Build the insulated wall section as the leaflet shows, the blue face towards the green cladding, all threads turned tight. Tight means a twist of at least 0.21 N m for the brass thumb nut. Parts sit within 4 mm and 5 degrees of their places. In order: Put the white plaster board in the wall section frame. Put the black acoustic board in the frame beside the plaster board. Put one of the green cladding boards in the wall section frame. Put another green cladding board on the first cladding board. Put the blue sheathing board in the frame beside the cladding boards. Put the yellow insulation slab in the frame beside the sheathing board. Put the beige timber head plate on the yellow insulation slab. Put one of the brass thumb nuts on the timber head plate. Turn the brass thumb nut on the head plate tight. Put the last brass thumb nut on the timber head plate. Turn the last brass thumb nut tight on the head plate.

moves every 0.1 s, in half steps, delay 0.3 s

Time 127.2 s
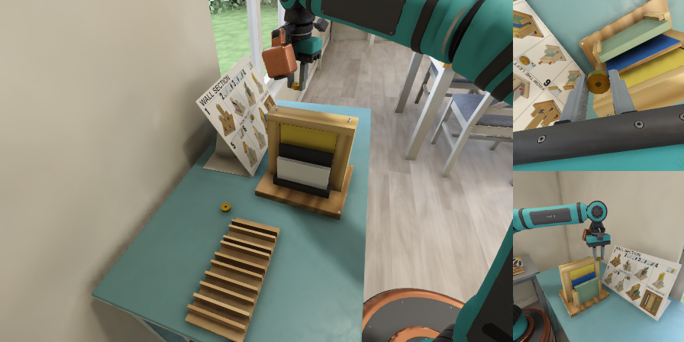C542 R522576418500600500585500448028

R455484444500402500500
R457502447500408500500
R463522453500420500500
R475538468500446500500
R487542483499472502500
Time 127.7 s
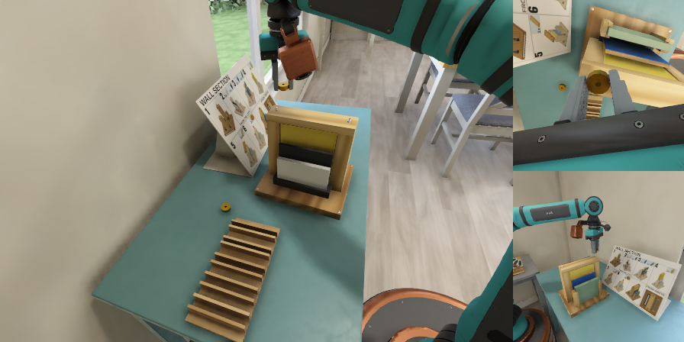C542 R512573406500600500598500517028

R496528491499490502500
hold
hold
hold
hold
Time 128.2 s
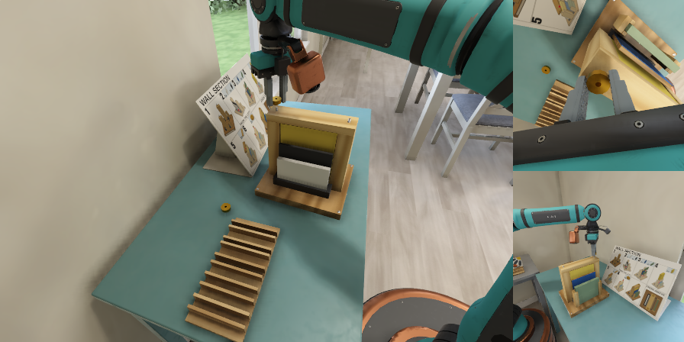C542 R508580402500600499591501541028

R503500499
R504502498
R504506498
R502510497
R501512498
R501510498
R502506497
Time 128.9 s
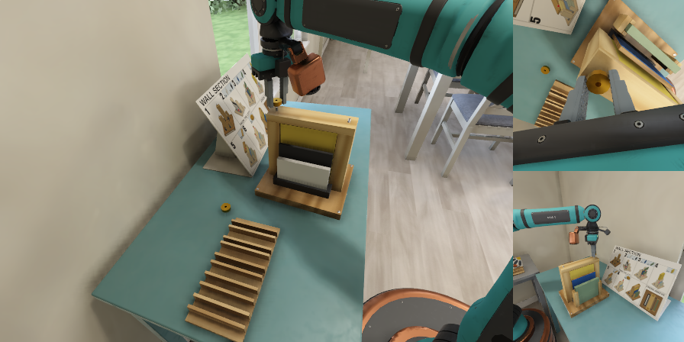C542 R509581402500600499591501541028

hold
hold
R502498497
hold
hold
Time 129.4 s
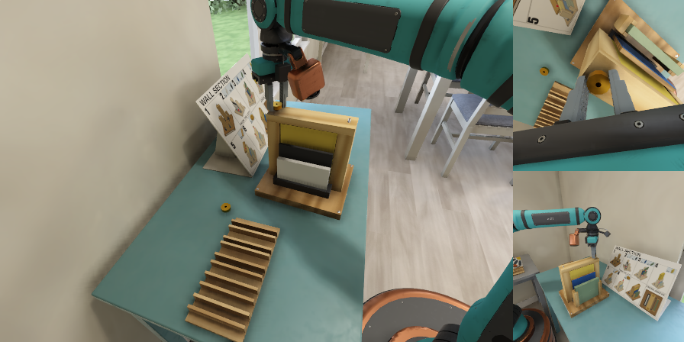C542 R509583402499600500591501541027

R502498497501544498500
R502498497501590498500
R502498497500624500500
R502498497500634500500
R502498497500636500500
R500498496500636500500
R500498496499636502500
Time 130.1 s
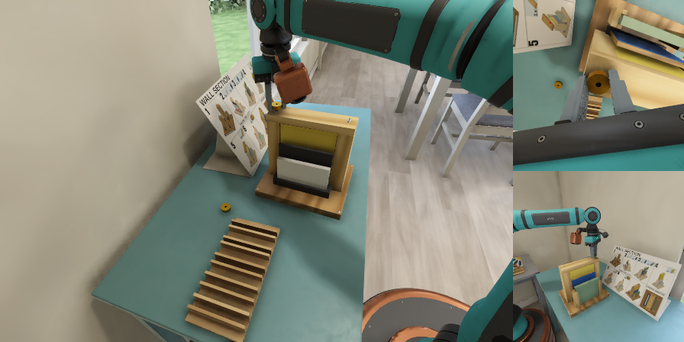C542 R509583402500600500600500491027

R500498496499636502500
R500498496499636502500
R500498496500636500500
R500498496500638500500
R500496496500638500500
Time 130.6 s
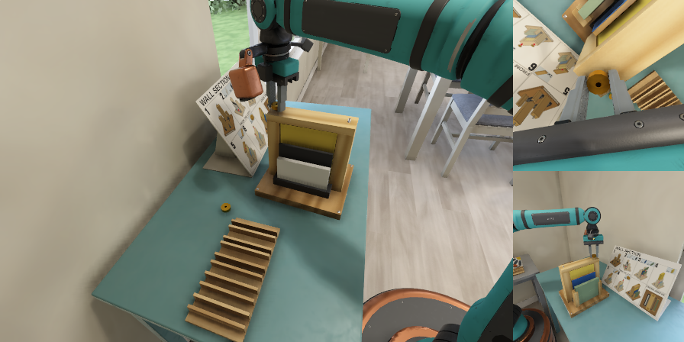C542 R509583402500600500545500411027

R499496497500636500500
R499496497500636500500
R499496497502636501500
R499496497502636501500
R499496497502636501500
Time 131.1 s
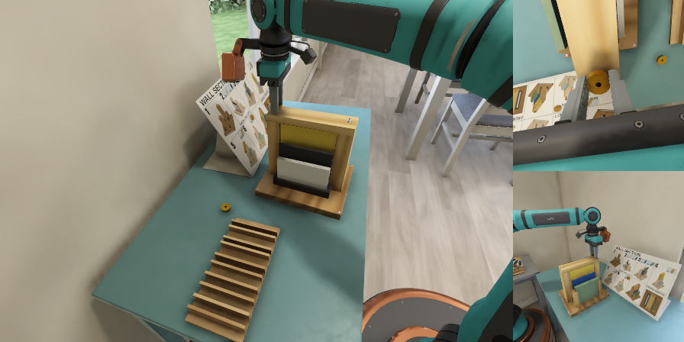C542 R509583402500600500448500415027

R499496497500636500500
R499496497500636500500
R499496497500636500500
R499496497500638500500
R499496497500638500500
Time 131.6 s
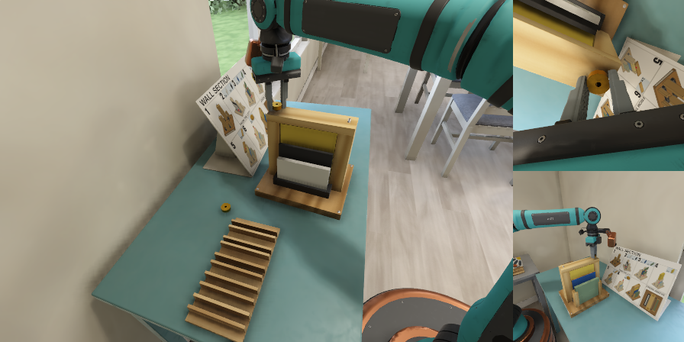C542 R509583402500600500400500500026

R499496497500636500500
R501496498500636500500
R501496498500636500500
R501496498500636500500
R501496498500636500500
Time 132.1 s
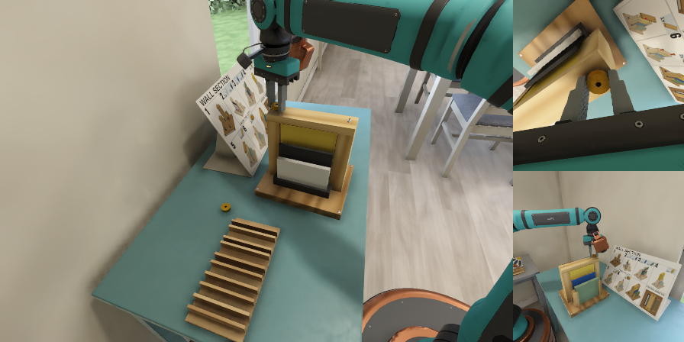C542 R509583402500600500448500585026

R501496498500636500500
R501496498500616500500
R501496498500574500500
hold
hold
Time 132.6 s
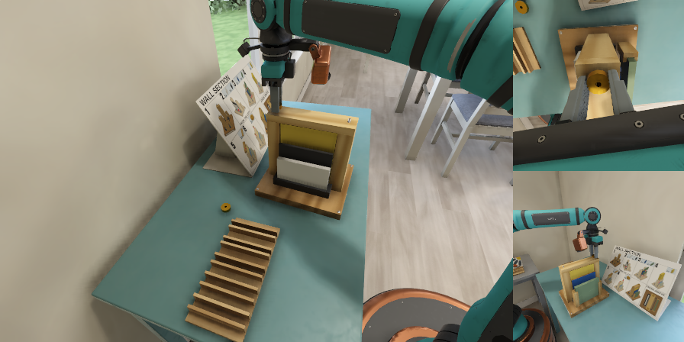C542 R509583402500600500544500590026

hold
hold
R501496498500500500510
R501496498500500500509
hold
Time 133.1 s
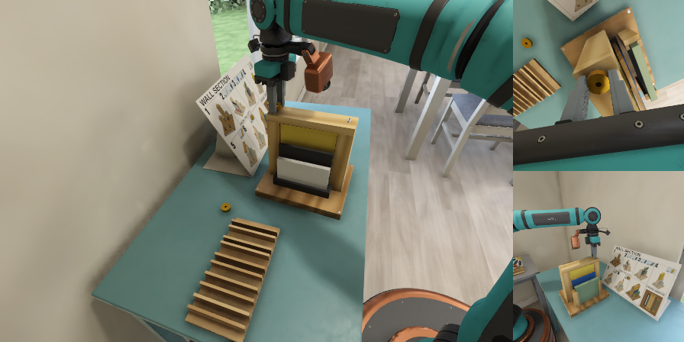C542 R509583402500600500564500577026

hold
R499498497500478500500
R499498497500436500500
R499498497500396500500
R502496497500372500500
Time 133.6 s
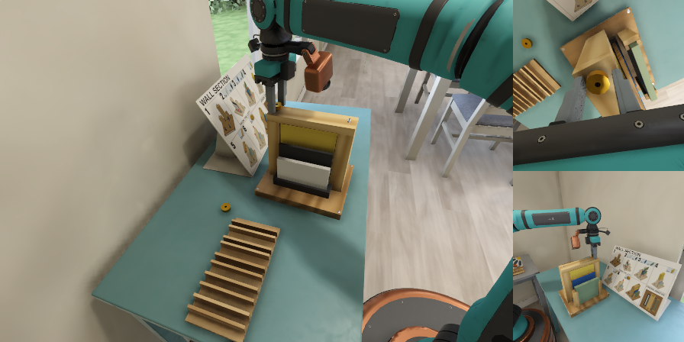C542 R509583403500600500562500579035

R502496497500366500500
R502496497502364501500
R500498496502364501500
R500498496502364501500
R500498496500364500500
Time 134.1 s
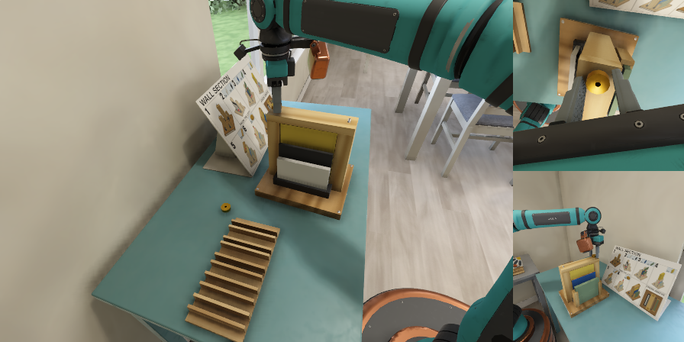C542 R509583403500600500479500598035

R501498498500364500500
R501498498500364500500
R501498498502364501500
R502496497502364501500
R502496497500362500500
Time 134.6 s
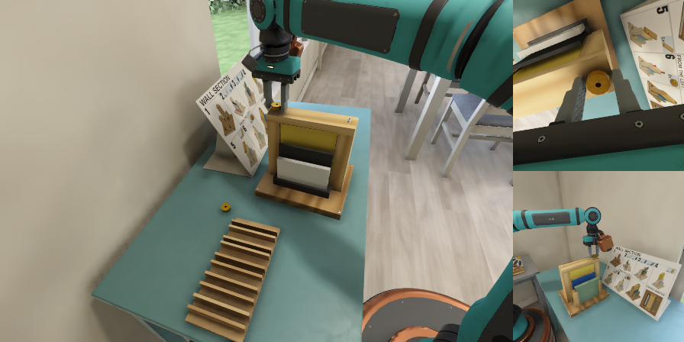C542 R508583402500600500406500534035

R502496497500362500500
R499498497500364500500
R499498497500364500500
R501498498500364500500
R501498498500364500500
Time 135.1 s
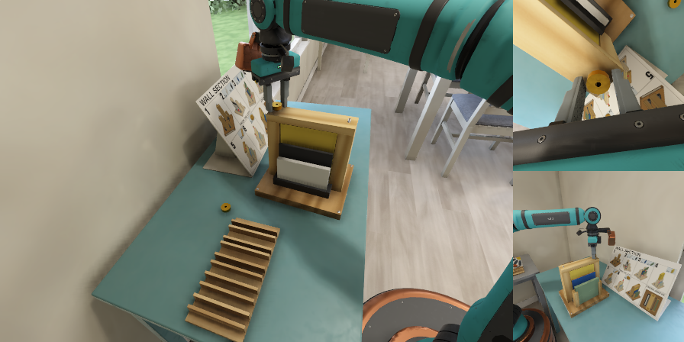C542 R509583402500600500422500437035

R502496497499364502500
R502496497499364502500
R502496497500364500500
R501498498500364500500
R499498497500364500500
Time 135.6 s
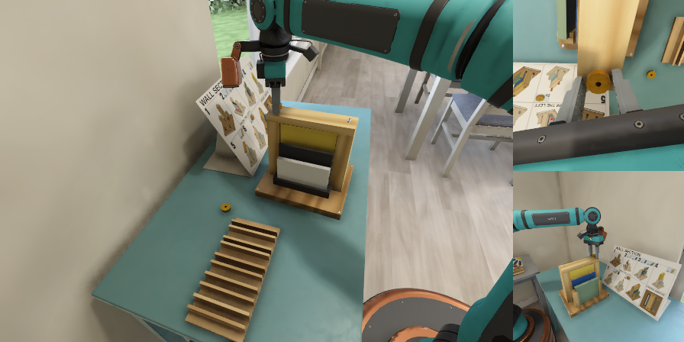C542 R509583402500600500512500401035

R499498497500364500500
R501496498500364500500
R502496497500368500500
R502496497500394500500
R500498496501428498500
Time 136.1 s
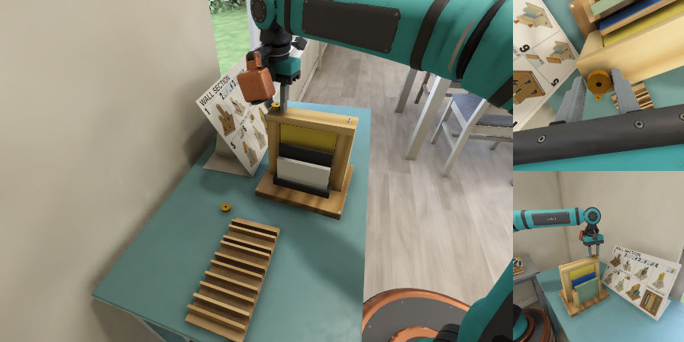C542 R508583402499600500591500458035

R499498497501462498500
R499498497501484498483
R501498498500496500500
hold
hold
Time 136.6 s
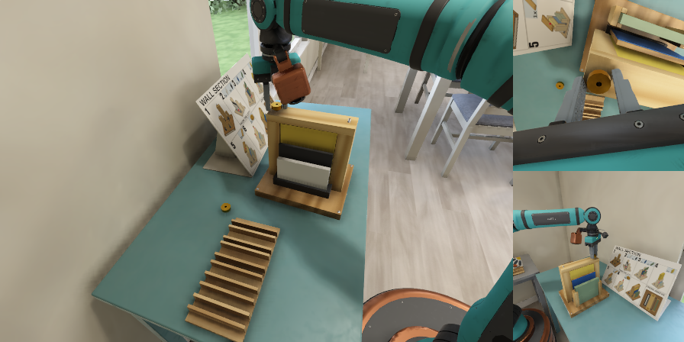C542 R508583402500600500600500510030

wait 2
R499496497500546500500
R499496497500590500500
R499496497500624500500
R499496497500634500500
R499496497502636501500
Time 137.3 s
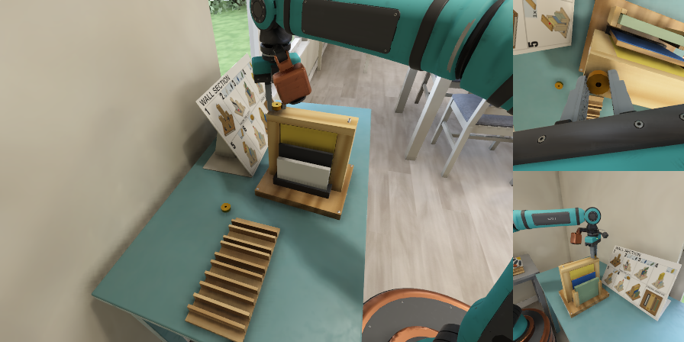C542 R509583402500600500600500497026

R499496497502636501500
R499496497502636501500
R499496497502636501500
R499496497502638501500
R499496497502638501500
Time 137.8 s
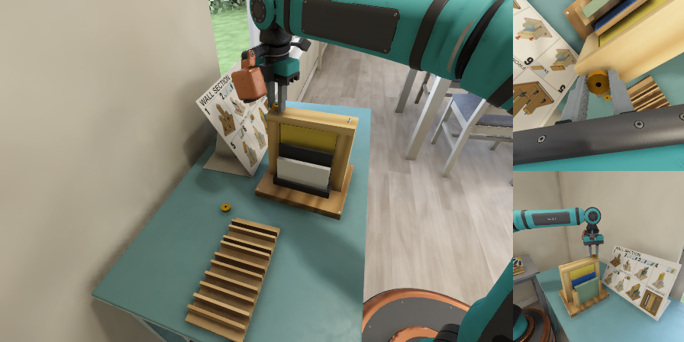C542 R509583402500600500554500416026

R499496497502638501500
R499496497502636501500
R499496497502636501500
R499496497502636501500
R499496497502636501500
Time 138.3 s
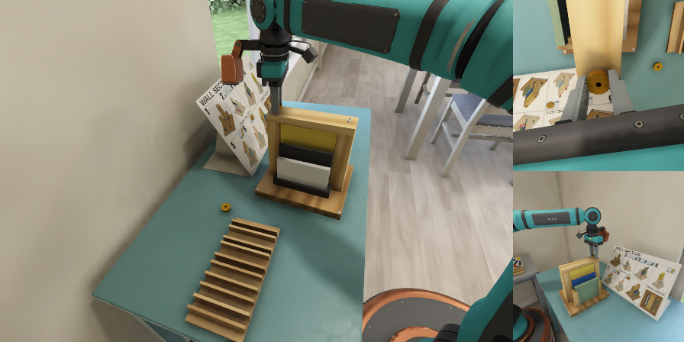C542 R509583402500600500457500410026

R499496497500636500500
R499496497500638500500
R499496497500638500500
R499496497500638500500
R499496497500636500500
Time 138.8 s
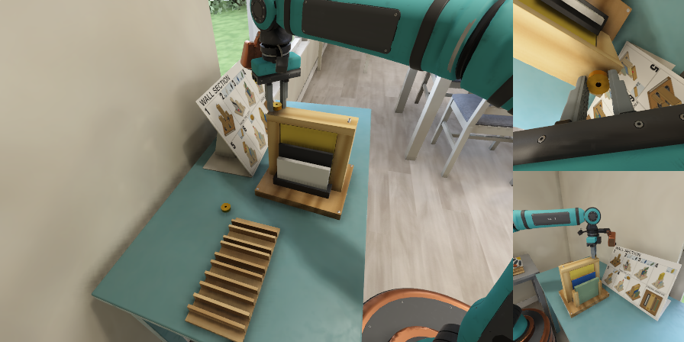C542 R509583402500600500401500488026

R499496497500636500500
R499496497500636500500
R499496497500636500500
R499496497500636500500
R499496497500638500500
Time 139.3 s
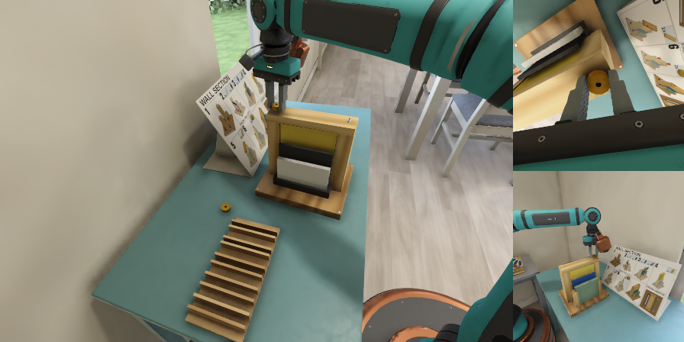C542 R509583402500600500437500577026

R499496497500638500500
R499496497500636500500
R499496497500604500500
R499496497500560500500
R499496497500524500500
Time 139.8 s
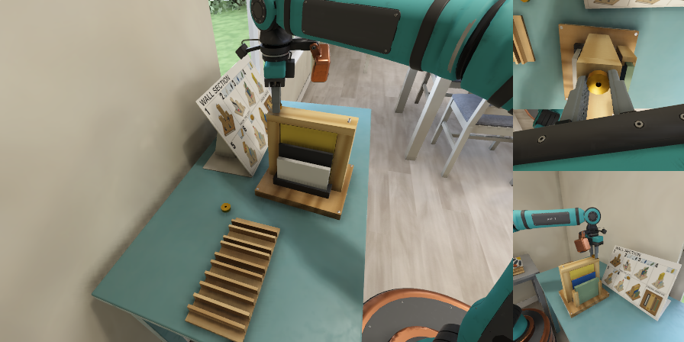C542 R509583402500600500532500595026

hold
hold
hold
R499496497500500500510
R499496497500500500509
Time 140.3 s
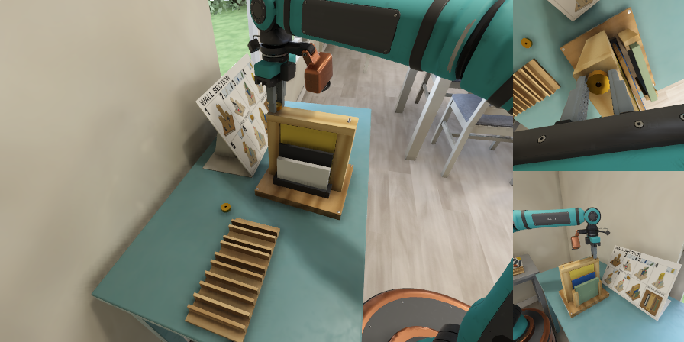C542 R509583402500600500564500577026

hold
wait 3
R502496497500488500500
R502496497500446500500
R502496497500404500500
R501498498500376500500
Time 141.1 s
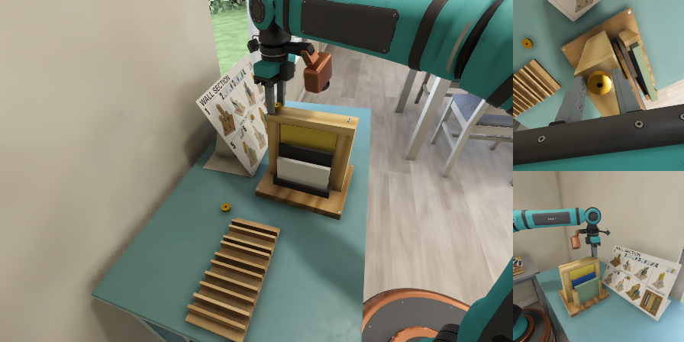C542 R508583402500600500562500578035

R501498498500366500500
R502498497500364500500
R502496497500364500500
R502496497502364501500
R501496498502364501500
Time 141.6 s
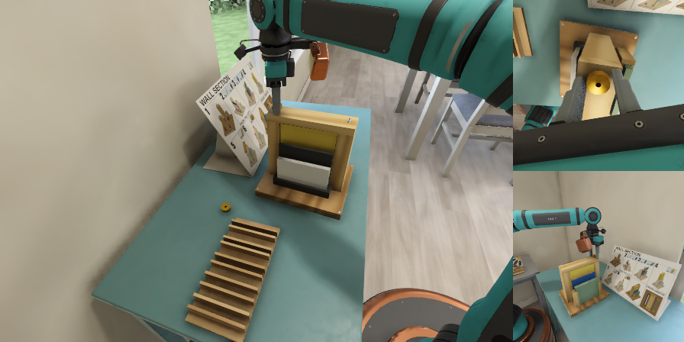C542 R508583402500600500483501599035

R501498498502364501500
R500498496500364500500
R500498496500364500500
R500496496500364500500
R501496498502364501500
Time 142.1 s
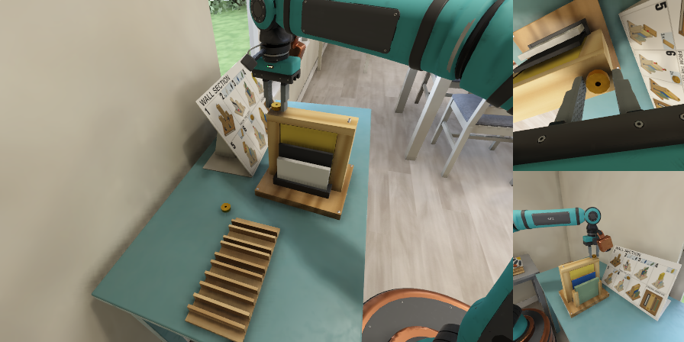C542 R509583402500600500407500538035

R501496498502364501500
R501498498500364500500
R502498497500362500500
R502498497500362500500
R502496497500364500500
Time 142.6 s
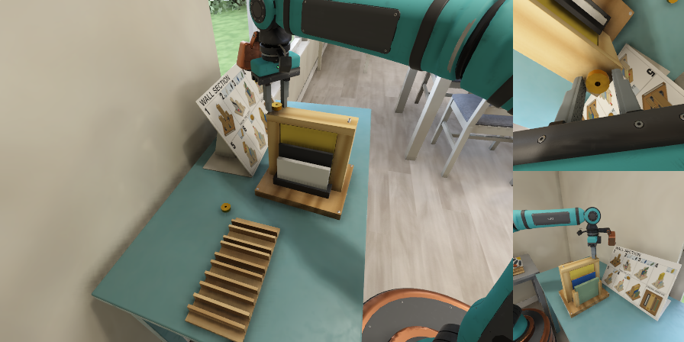C542 R508583402500600500419500441035

R501496498500364500500
R501498498500364500500
R501498498500364500500
R502498497500364500500
R499496497500364500500
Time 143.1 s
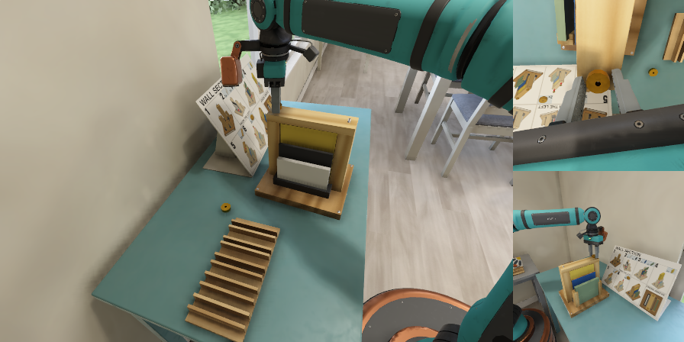C542 R508583402500600501508500400035

R499498497498364499500
R501498498498364499500
R502498497500366500500
R502496497500388500500
R500496496500420500500
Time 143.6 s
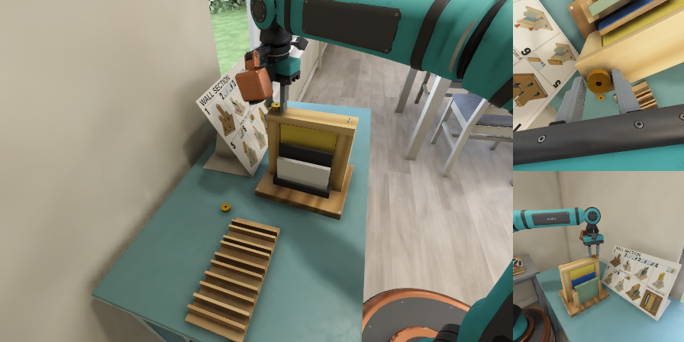C542 R508583402500600500589500454035

R499496497501456498500
R501498498501482498483
hold
R502498497500500500500
hold
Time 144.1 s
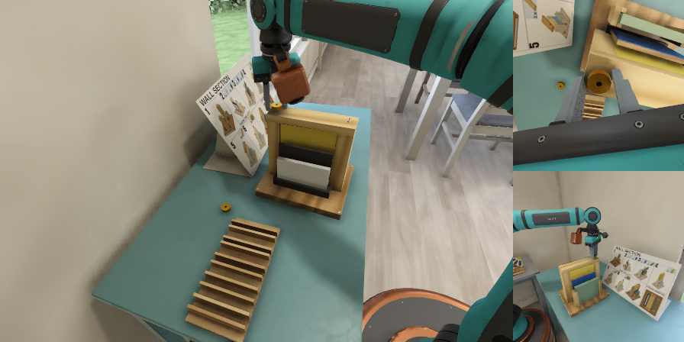C542 R508583402500600500600500509028

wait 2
R499498497500544500500
R499498497500590500500
R499498497500624500500
R499498497500632500500
R499498497500634500500
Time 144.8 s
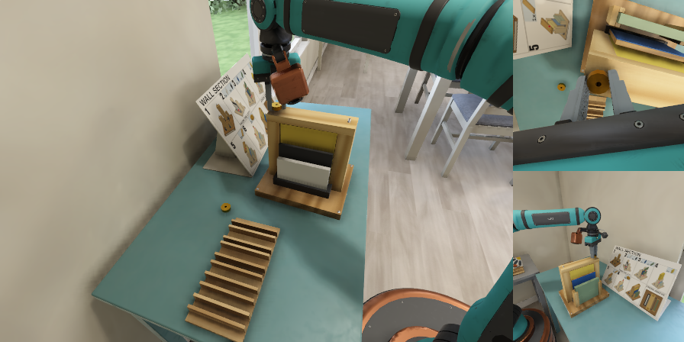C542 R509583402500600500599500488026

R499498497500636500500
R499498497500636500500
R499498497502636501500
R499498497502636501500
R499498497502636501500
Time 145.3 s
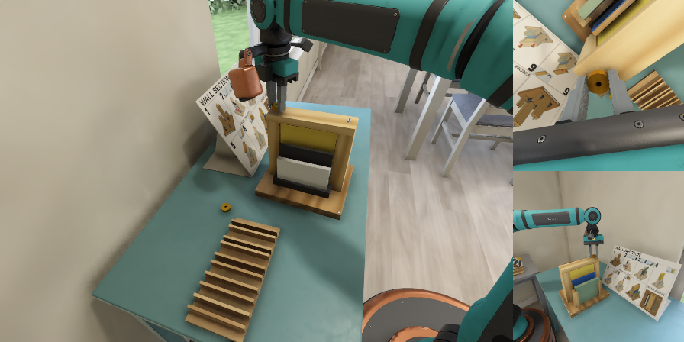C542 R509583402500600500544500410026

R499498497502636501500
R499496497502636501500
R499496497502636501500
R499496497502636501500
R499496497502636501500
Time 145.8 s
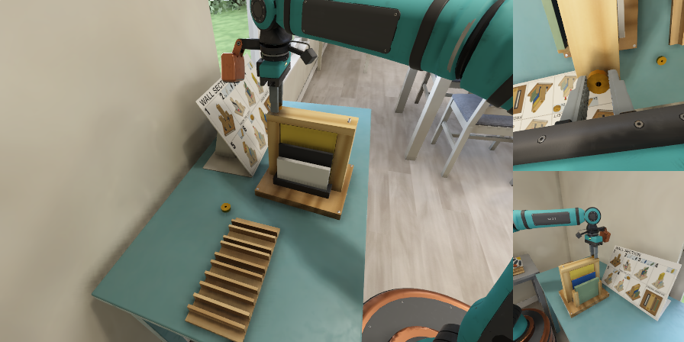C542 R509583402500600500448500414026

R499496497500636500500
R499496497500636500500
R499496497500636500500
R499496497500636500500
R499496497500636500500
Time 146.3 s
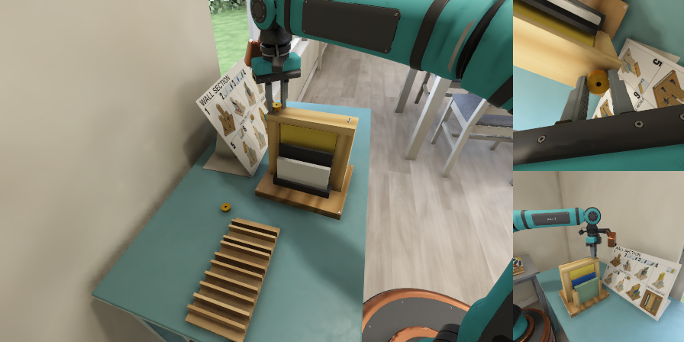C542 R509583402500600500400500498026

R499496497500636500500
R499496497500636500500
R499496497500636500500
R499496497500636500500
R499496497500636500500
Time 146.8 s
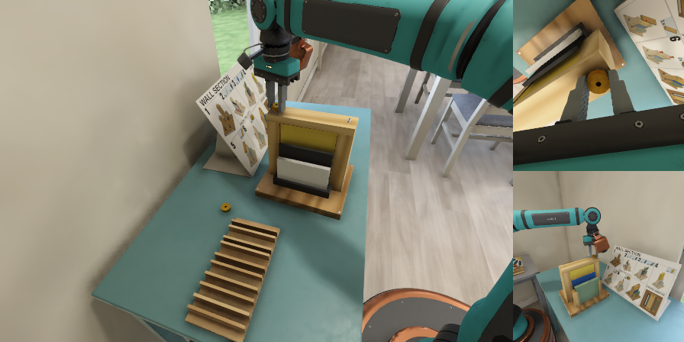C542 R509583402500600500445500583026

R499496497500636500500
R499496497500634500500
R499496497500604500500
R499496497500562500500
hold
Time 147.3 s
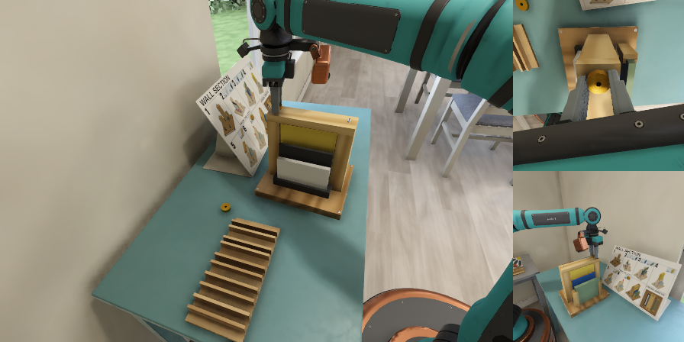C542 R509583402500600500541500591026

hold
hold
hold
R499496497500500500510
R499496497500500500509
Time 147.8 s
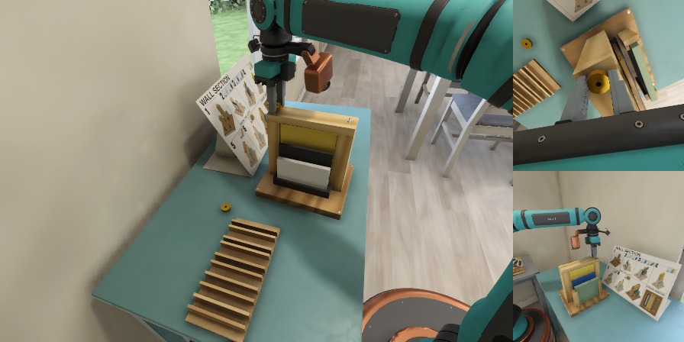C542 R509583402500600500564500577026

hold
hold
R504496498500486500500
R502496497500446500500
R502498497500404500500
R502498497500376500500
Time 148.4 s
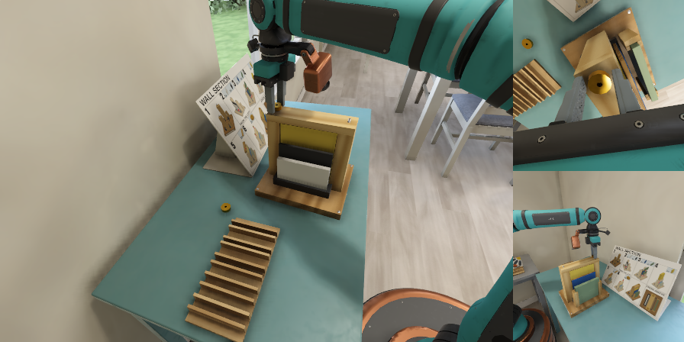C542 R508583402500600500564500577035

R501498498500366500500
R501496498500364500500
R499496497500362500500
R500498496500362500500
R500498496502364501500
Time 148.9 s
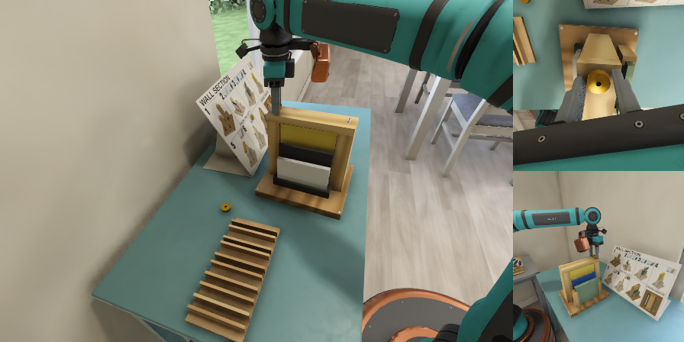C542 R509583402500600500494500600035

R502498497502364501500
R502496497502364501500
R501496498500364500500
R501496498500364500500
R501498498500364500500
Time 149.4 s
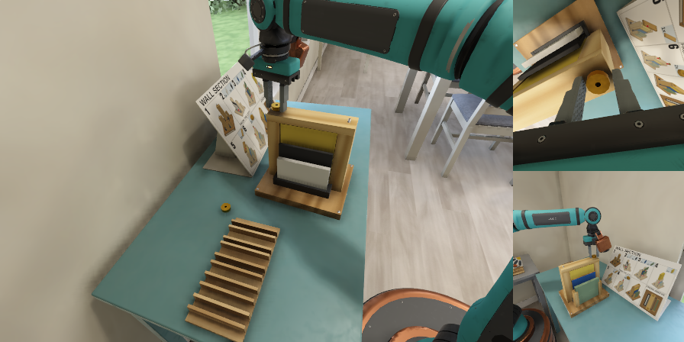C542 R508583402500600500412500547035

R502498497502364501500
R502498497502364501500
R502496497500364500500
R501496498500364500500
R499498497500364500500
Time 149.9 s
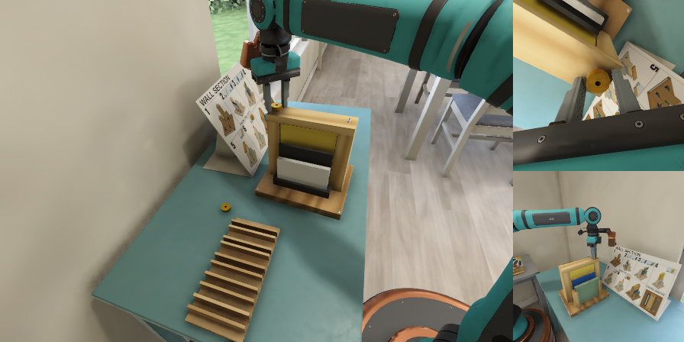C542 R508583402500600500414500449035

R501498498500364500500
R502498497500364500500
R501496498500364500500
R499496497498362499500
R499496497498362499500
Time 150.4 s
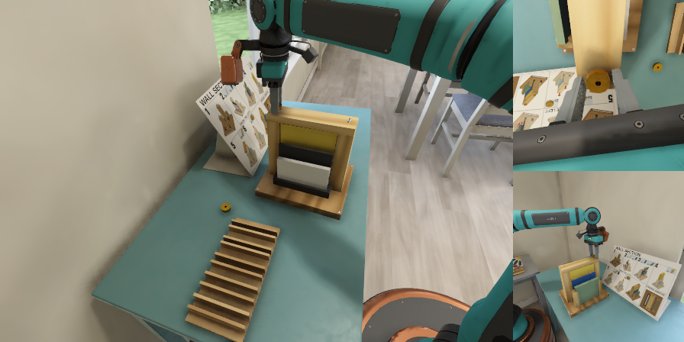C542 R508583402500600501498501400035

R499498497500364500500
R502498497500364500500
R502498497500366500500
R502498497500390500500
R501498498500422500500
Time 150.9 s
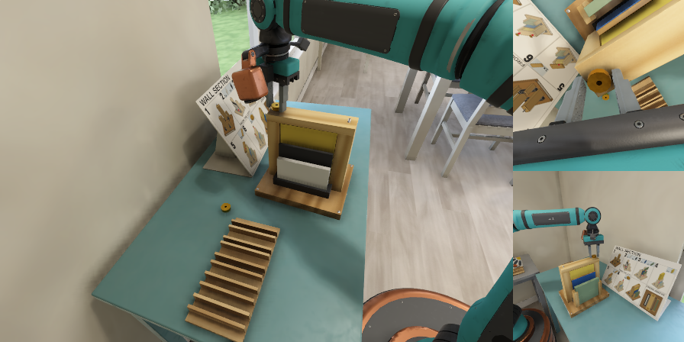C542 R508583402500600500584500446035

R501496498500456500500
R501496498501480498483
hold
R500498496
hold
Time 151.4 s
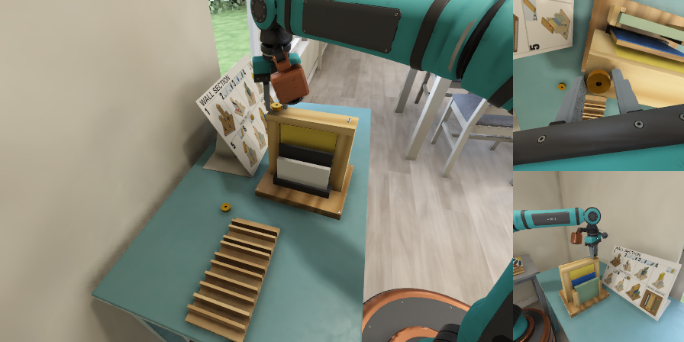C542 R508583402499600500600501509035

R500498496500500500500
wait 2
R500498496500546500500
R500498496500590500500
R500498496500624500500
R500498496500634500500
R500498496500636500500
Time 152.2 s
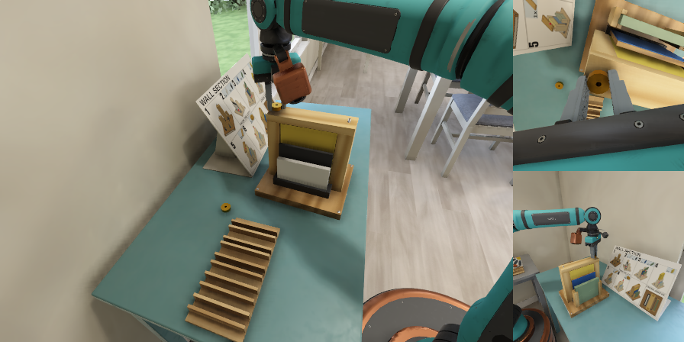C542 R509583403500600500600500497026

R499498497500636500500
R499498497500636500500
R499498497500638500500
R499498497499638502500
R499498497501638503500
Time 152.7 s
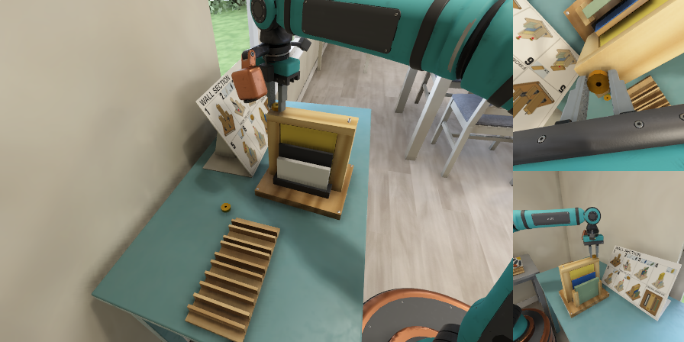C542 R509583402500600500554500416026

R499498497502636501500
R499496497502636501500
R499496497502636501500
R499496497502638501500
R499496497502638501500
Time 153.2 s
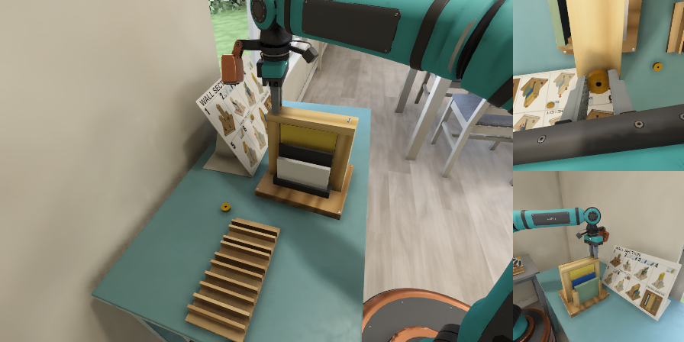C542 R509583402500600500457500410026

R498496499502638501500
R498496499500636500500
R499496497500636500500
R501496498500636500500
R501496498500636500500
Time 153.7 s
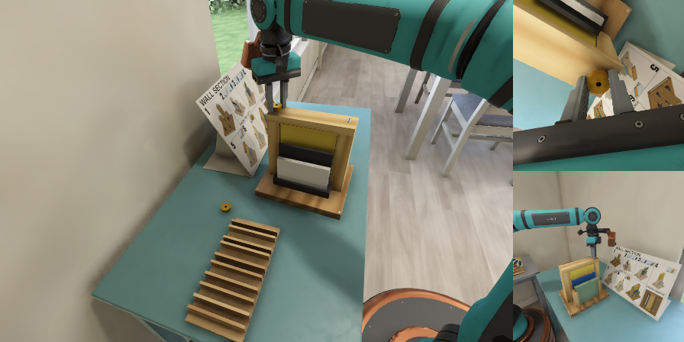C542 R509583402500600500401500488026

R501496498500638500500
R501496498500638500500
R501496498500636500500
R501496498500634500500
R501496498500634500500
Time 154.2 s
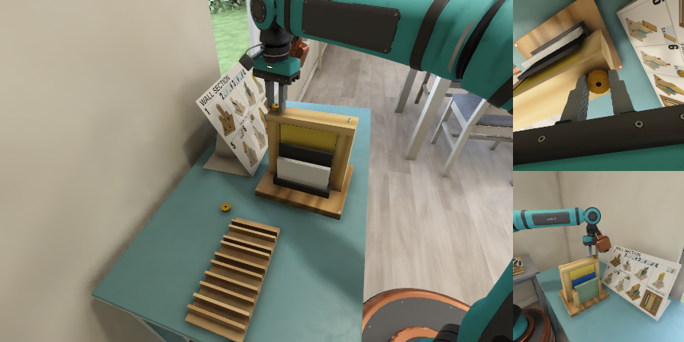C542 R508583402500600500437500578026

R501496498500636500500
R502496497500634500500
R502496497500604500500
R502496497500560500500
hold
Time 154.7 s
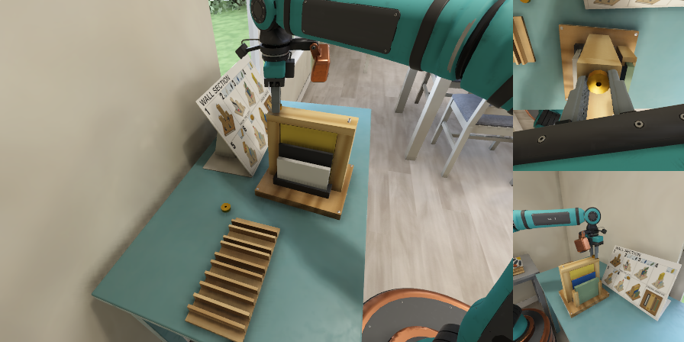C542 R508583402500600500533500595026

hold
hold
R502496497500500500510
R502496497500498500509
hold
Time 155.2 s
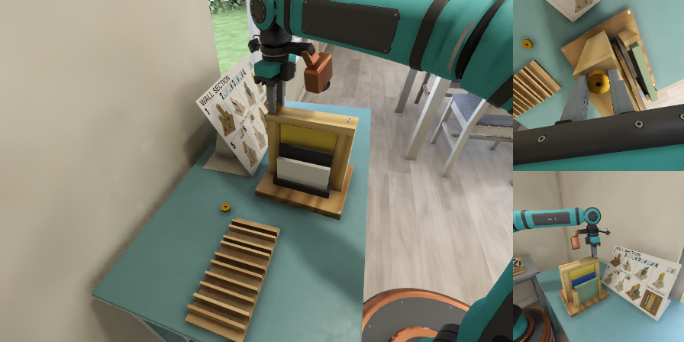C542 R508583402500600500564500577026

hold
R499498497
R499498497500468500500
R499498497500424500500
R501498498500388500500
